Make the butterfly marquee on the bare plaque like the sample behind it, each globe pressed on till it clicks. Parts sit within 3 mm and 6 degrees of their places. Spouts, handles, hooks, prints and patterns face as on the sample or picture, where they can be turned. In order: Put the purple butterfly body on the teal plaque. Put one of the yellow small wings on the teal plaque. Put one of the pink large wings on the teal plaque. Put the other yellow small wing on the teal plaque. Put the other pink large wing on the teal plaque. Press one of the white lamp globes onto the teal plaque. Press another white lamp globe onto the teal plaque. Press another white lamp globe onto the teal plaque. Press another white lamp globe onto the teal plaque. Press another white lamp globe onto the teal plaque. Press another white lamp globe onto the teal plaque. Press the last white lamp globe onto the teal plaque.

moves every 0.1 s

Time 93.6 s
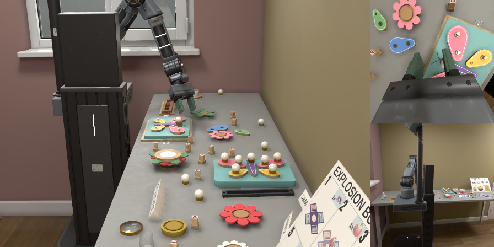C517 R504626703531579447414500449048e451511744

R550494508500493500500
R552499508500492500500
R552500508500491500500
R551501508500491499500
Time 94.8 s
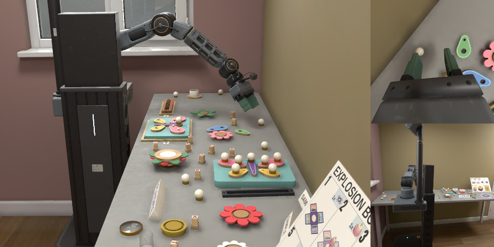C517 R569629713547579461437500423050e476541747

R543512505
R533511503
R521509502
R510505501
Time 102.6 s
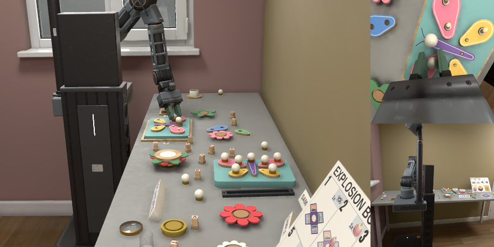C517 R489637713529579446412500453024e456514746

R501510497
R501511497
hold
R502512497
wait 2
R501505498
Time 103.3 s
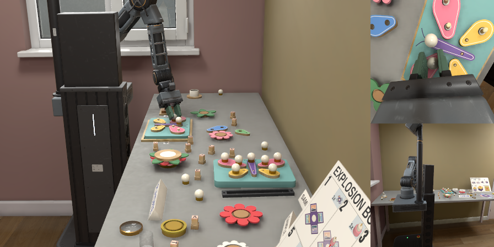C517 R489637713529579446412500453024e456514746

R501498499
R500497499
R500497499
hold
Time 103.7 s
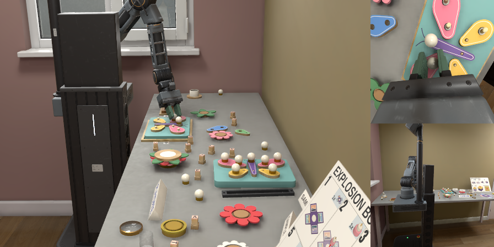C517 R489636713529579446412500453024e455514746

hold
R501500500499500500512
R501501500
R501501500
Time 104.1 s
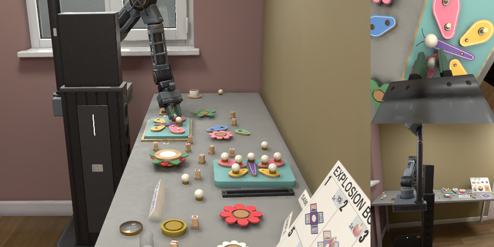C517 R489637712529579446412500453031e455514746

hold
hold
hold
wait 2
R500487501499500498510
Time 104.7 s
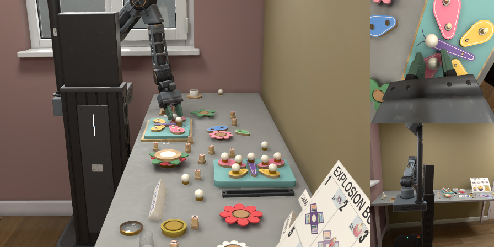C517 R489637713529579446412500453036e456514746

R502475504499498495500
R508473518500492496500
R515478533501486498500
R518487540502483500500
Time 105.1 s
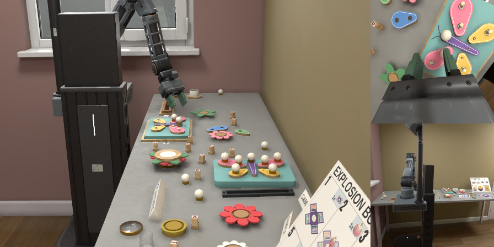C517 R494625723541577451420505440046e447506752

R518495542502482502500
R518500542503482503500
R518501542503482504500
R518501542502482504500
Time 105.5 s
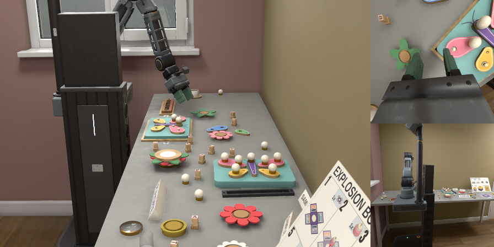C517 R502625741548581466439503421046e446505759

R519501543502481503500
R518502543503481503500
R518502543503482503500
R518501544502481503500
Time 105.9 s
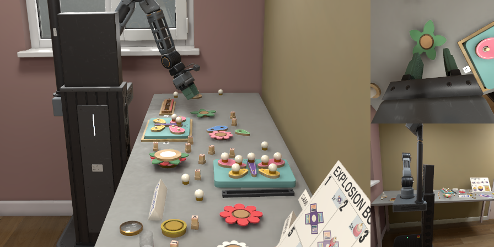C517 R510626761551584483463504407046e448506765

R518501544501481502500
R518501544501481502500
R519501545502481503500
R519501546502481502500
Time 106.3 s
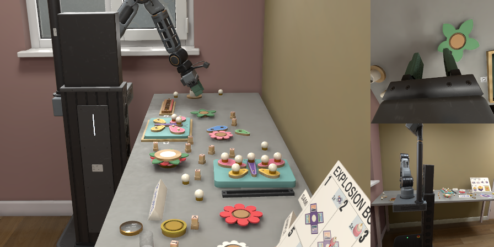C517 R518626780551586500491505400046e450508771

R519501547501481501500
R520500548501482501500
R520500549501482501500
R521500550500481500500
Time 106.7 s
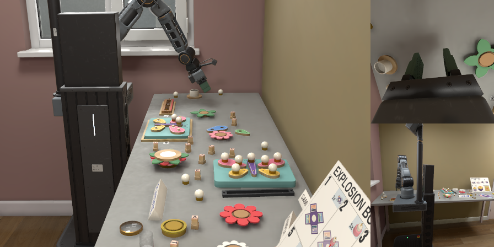C517 R526627802548587514520505402046e455513778

R521499551500481500500
R522499552500481499500
R522499552501482498500
R522500553501483498500
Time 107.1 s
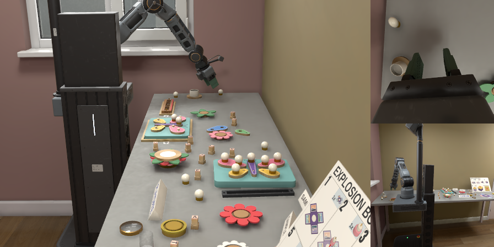C517 R535627824543586527546505411046e460520786

R522501553500483497500
R522504552500484496500
R522507551501485496500
R521510549502487495500
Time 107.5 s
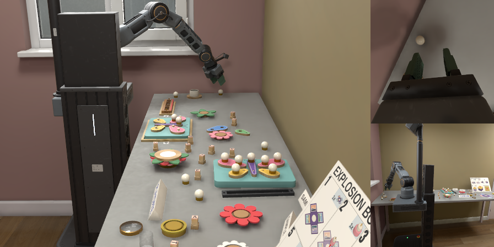C517 R545629847540584537566502425046e466532795

R520512545503491495500
R516512535503494495500
R511509523502497496500
R506505512
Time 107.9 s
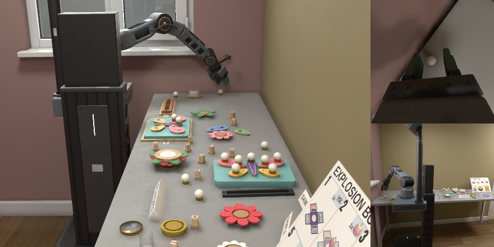C517 R550634860542580543572500431046e469545801

R503502503501500499500
hold
hold
R497507501
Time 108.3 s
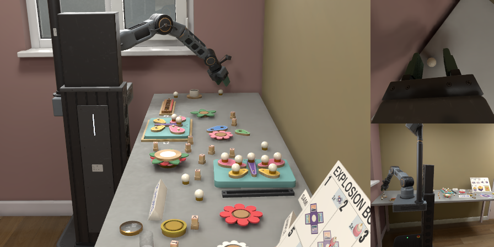C517 R551634861542580543572500430046e470546801

R494515502
R494520503
R497521502
R499518501
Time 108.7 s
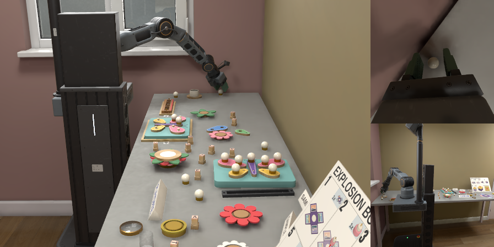C517 R549642861542580543572500430046e470550803

R499512500
R500506500
hold
R500500500
R500500500500500500469
hold
R500500500
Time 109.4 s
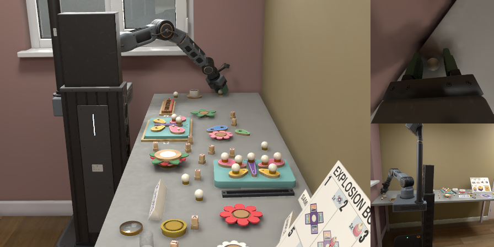C517 R549645862542580543572500430046e471553803

hold
hold
hold
hold
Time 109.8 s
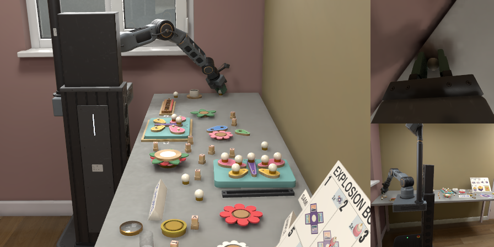C517 R549645861542580543572500430025e471553803

hold
hold
hold
R499487500
R499473498
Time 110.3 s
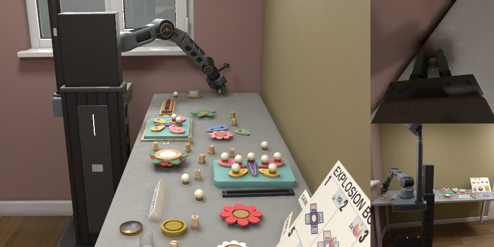C517 R549643862542580543572500430024e471551803

R496461492
R493458483500501501500
R488465470500502501500
R484477459500503500500
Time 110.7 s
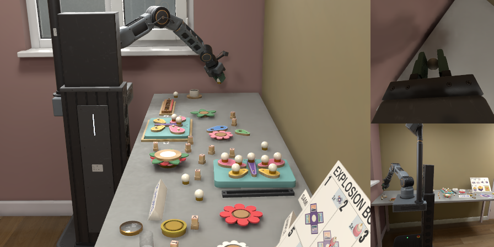C517 R547628856543580543571500430024e466535798

R484489455500504500500
R484497455500504500500
R483501457500504500500
R483502457500504500500
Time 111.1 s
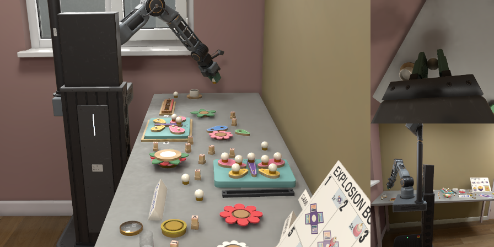C517 R538623835545579540566500425024e461522788

R482502454500504500500
R482502451500504500500
R481502449500505500500
R480502449500505500500
